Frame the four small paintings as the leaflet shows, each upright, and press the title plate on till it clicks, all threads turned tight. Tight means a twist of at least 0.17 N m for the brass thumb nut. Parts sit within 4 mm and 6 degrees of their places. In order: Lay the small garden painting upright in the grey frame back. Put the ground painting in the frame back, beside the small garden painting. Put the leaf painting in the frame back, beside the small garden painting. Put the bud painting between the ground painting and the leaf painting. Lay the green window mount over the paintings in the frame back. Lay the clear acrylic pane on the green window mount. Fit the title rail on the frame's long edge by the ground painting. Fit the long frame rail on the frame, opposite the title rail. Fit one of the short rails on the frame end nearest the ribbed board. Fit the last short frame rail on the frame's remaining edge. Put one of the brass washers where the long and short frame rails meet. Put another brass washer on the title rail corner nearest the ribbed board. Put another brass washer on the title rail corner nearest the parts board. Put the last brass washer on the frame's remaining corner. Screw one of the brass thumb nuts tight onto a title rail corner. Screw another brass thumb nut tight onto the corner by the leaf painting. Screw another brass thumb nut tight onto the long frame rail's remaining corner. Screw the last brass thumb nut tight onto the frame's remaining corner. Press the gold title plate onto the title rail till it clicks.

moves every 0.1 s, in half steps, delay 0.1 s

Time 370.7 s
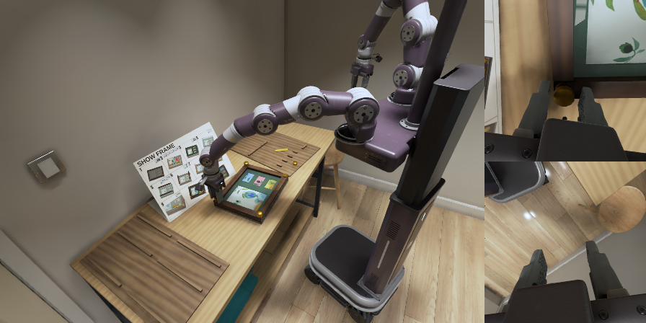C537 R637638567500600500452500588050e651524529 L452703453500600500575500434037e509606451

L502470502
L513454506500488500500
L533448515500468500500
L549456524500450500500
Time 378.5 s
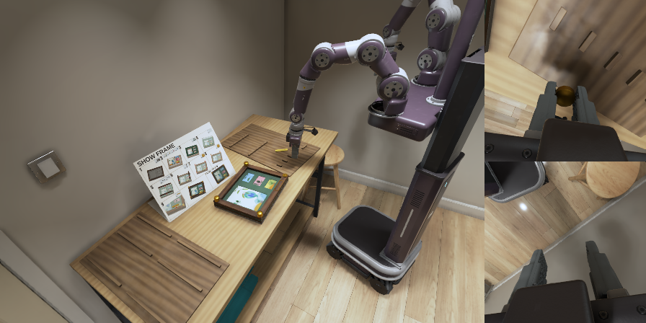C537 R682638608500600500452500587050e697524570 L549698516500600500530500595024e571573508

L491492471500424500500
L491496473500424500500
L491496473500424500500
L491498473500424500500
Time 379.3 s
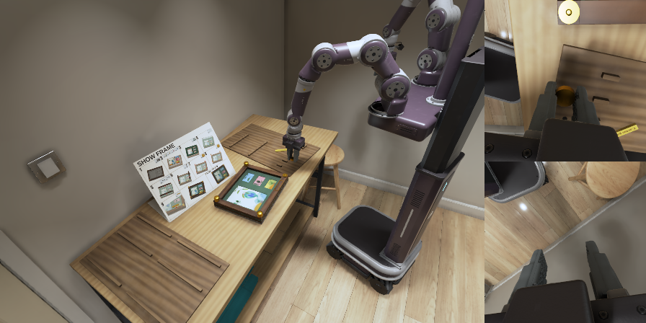C537 R682638608500600500452500588050e697524570 L544695504500600500419500559024e570572500

L491496473500424502500
L491496473500424502500
L491498473500424500500
L491498473500422500500
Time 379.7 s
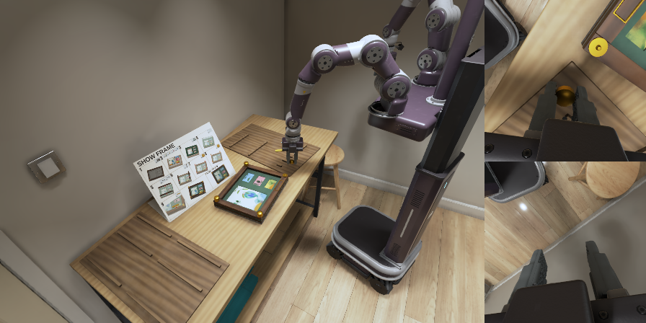C537 R682638608500600500452500588050e697524570 L542695498500600500400500504024e569573496

L492498475500424500500
L492498475500424500500
L491498473500424502500
L491500473500426502500
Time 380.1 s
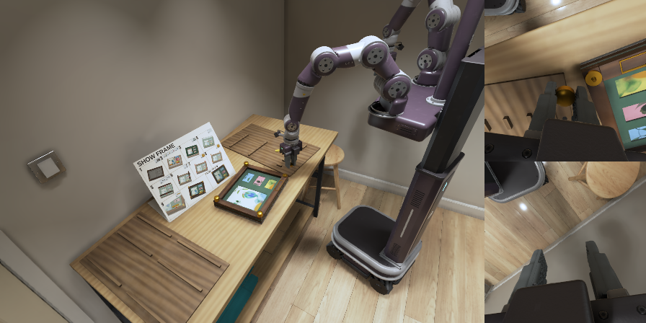C537 R682638608500600500452500588050e697524570 L540695493501600500415501447024e567573491

L494500477500430500500
L495502481500440500500
L495504483500452500500
L498506488500466500500
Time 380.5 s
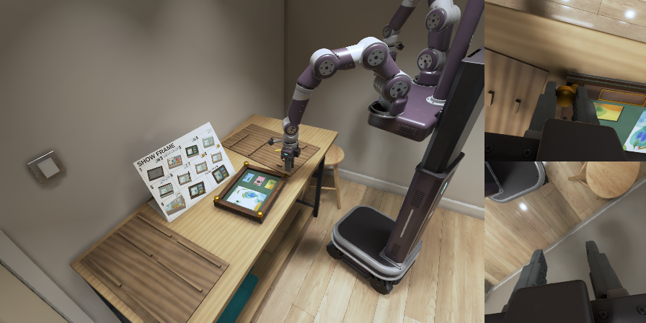C537 R682638608500600500452500588050e697524570 L538696488501600500449501414024e567575488

L499508494498480500500
L499504496498490502500
hold
hold
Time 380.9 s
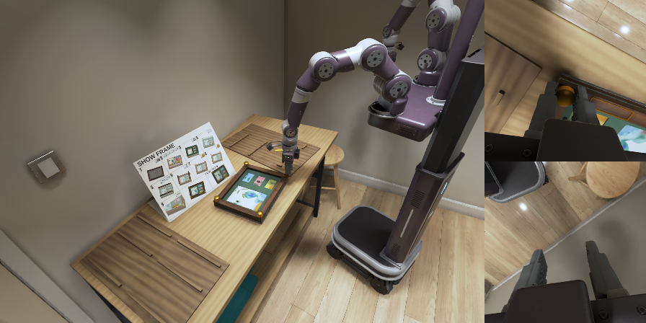C537 R682638608500600500452500588050e697524570 L537698486500600500471500404024e566576487

hold
hold
L500498500
L496500501
L492502501
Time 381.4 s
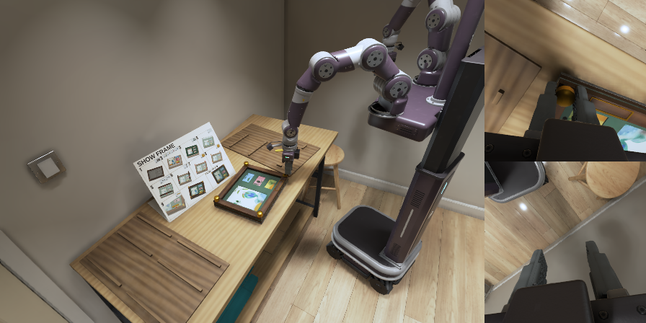C537 R682638608500600500452500588050e697524570 L537698486500600500471500404024e566576487

L492504501
L492502501
L492502501
L494504501
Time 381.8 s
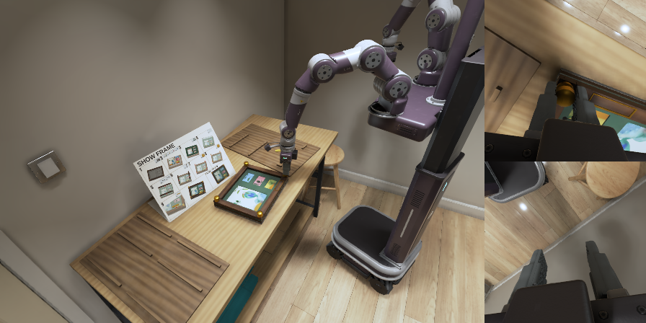C537 R682638608500600500452500588050e697524570 L534699486500600500471500404024e565578487

L494504501
L496506501
L498508500
L500508500
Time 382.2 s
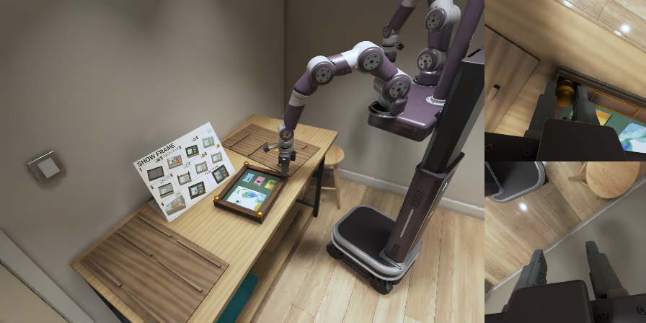C537 R682638608500600500452500588050e697524570 L533701487500600500471500404024e564580487

L502508500
L502496500
hold
hold
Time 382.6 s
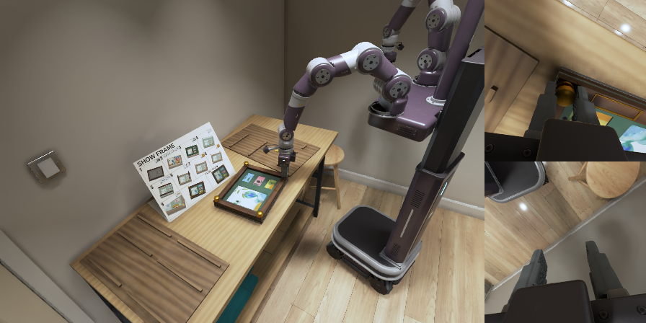C537 R682638608500600500452500588050e697524570 L533702486500600500471500404024e564581487

hold
L502492500
hold
L502496500
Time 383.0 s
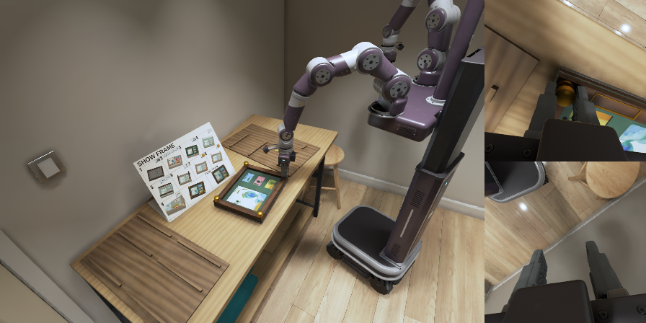C537 R682638608500600500452500588050e697524570 L533702487500600500471500404024e564581487

L504502499
L504504499500508500500
L502502500500530500500
L502500500500556500500
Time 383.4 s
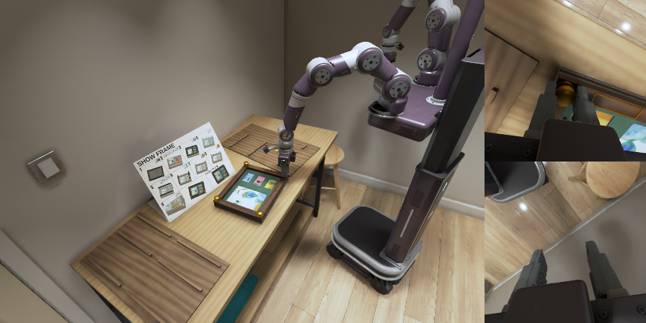C537 R682638608500600500452500588050e697524570 L533702487500600500465500406024e564581487

L504500499500584500500
L504500499500604500500
L502500500500610500500
L502500500498612500500
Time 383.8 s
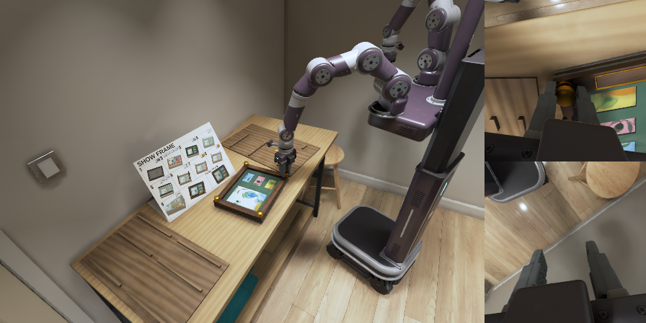C537 R682638608500600500452500588050e697524570 L533702487500600500414500449024e563581487

L502500500498614500500
L502500500500614500500
L504500499500614500500
L504500499498612500500
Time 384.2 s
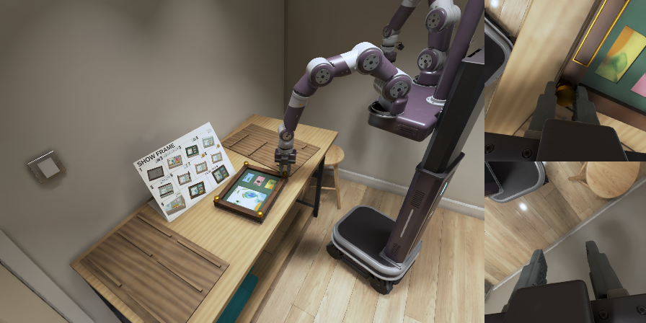C537 R682638608500600500452500587050e697524570 L533702487500600500406500533024e563581487

L504500499498612500500
L504500499498614498500
L504500499498614498500
L504500499498614500500
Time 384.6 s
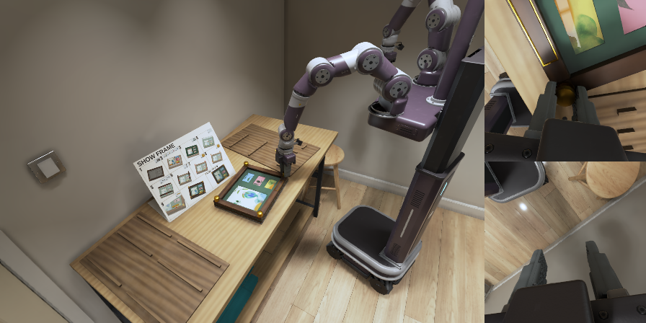C537 R682638608500600500452500588050e697524570 L533702487500600500465500594024e563581487

L504500499498614500500
L504500499498612498500
L504500499498612498500
L502500500498614500500
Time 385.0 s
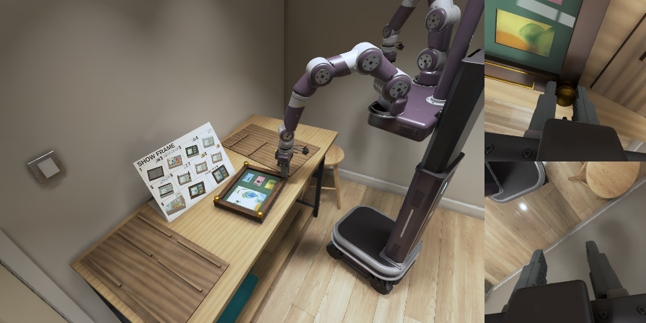C537 R682638608500600500452500588050e697524570 L533702486500600500549500587024e563581487

L502500500498614500500
L502500500498614500500
L502500500500614500500
L502500500500612500500
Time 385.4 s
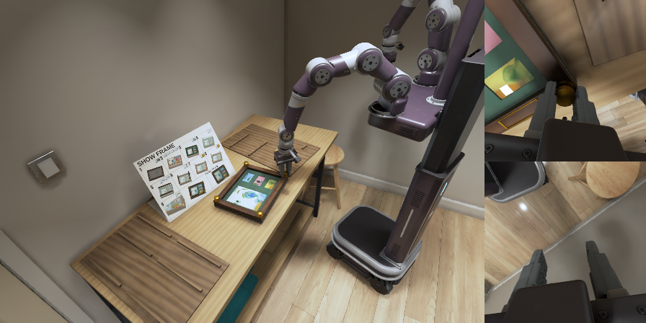C537 R682638608500600500452500588050e697524570 L533702486500600500596500528024e563581487

L502500500498612500500
L502500500498614500500
L502500500500614500500
L502500500500608500500
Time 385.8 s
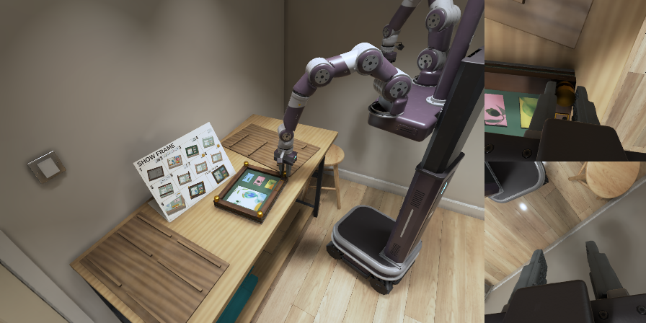C537 R682638608500600500452500588050e697524570 L533702486500600500577500436024e563581487

L502500500500590500500
L502498500500566500500
L502496500500534502500
hold
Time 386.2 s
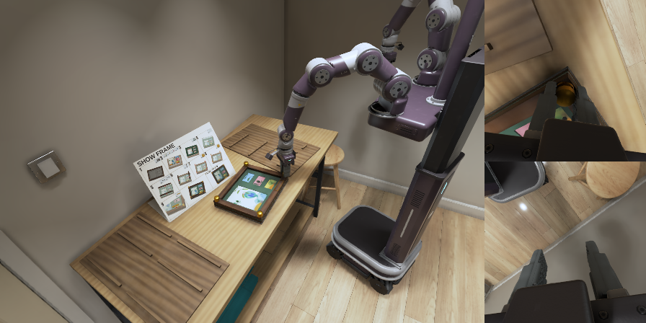C537 R682638608500600500452500588050e697524570 L533702487500600500527500404024e563582487

L502494500
L502492500500500500500
hold
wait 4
L502494500500500500510
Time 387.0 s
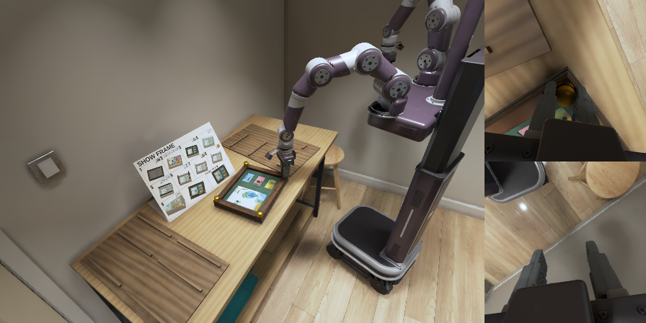C537 R682638608500600500452500588050e697524570 L533702487500600501526500403024e563581487

L502498500500496500500
L504500499500476500500
L504500499500450500500
L502498500500420500500
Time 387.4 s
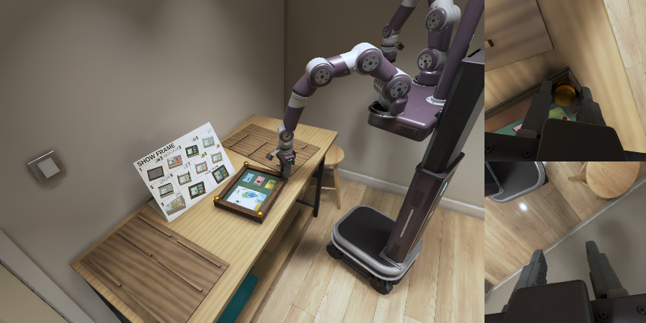C537 R682638608500600500452500587050e697524570 L533702486500600500538500408034e563581487

L502498500500398500500
L504498499500388500500
L504498499500386500500
L502498500500386500500
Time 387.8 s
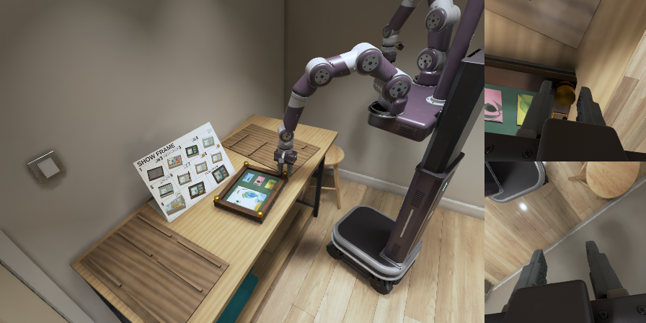C537 R682638608500600500452500587050e697524570 L533702486500600500592500461034e563581487

L502498500502386500500
L502498500502386502500
L504498499500386500500
L504498499500386500500
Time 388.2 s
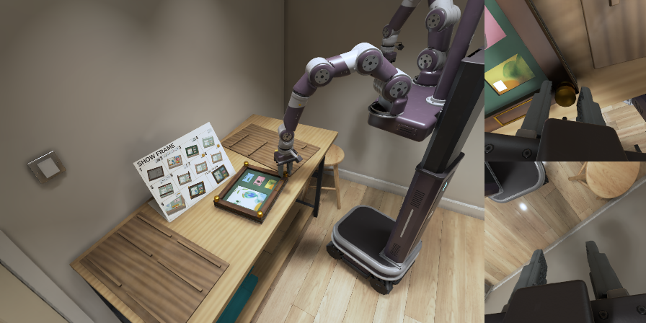C537 R682638608500600500452500588050e697524570 L533702486499600500593500537034e563581487

L502498500500386500500
L502498500502386500500
L502498500502386500500
L502498500500386500500
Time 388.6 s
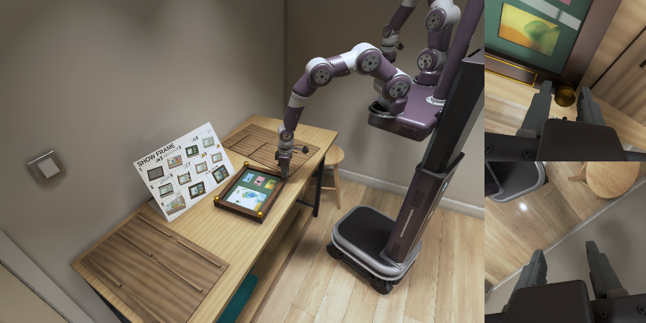C537 R682638608500600500452500588050e697524570 L533702486500600500520500598034e563581487

L502498500500386500500
L502498500502386502500
L502498500502386502500
L504496499500388500500
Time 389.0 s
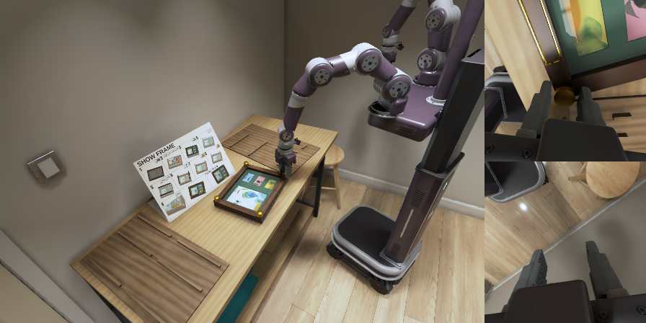C537 R682638608500600500452500588050e697524570 L533702486500600500437500578034e563581487

L504496499500388500500
L502498500500386500500
L502498500502386502500
L502498500502386502500
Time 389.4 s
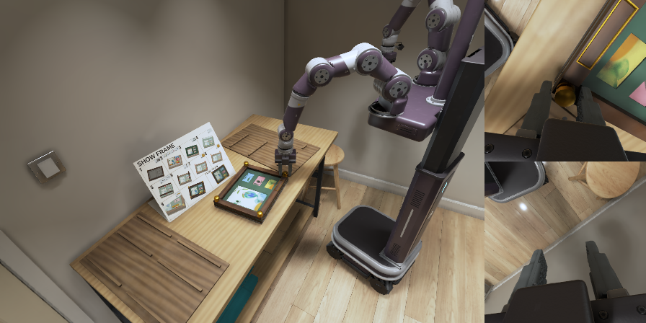C537 R682638608500600500452500588050e697524570 L533702486501600500400501502034e563581487

L502498500500386500500
L502498500500386500500
L502498500500390500500
L502498500500406500500
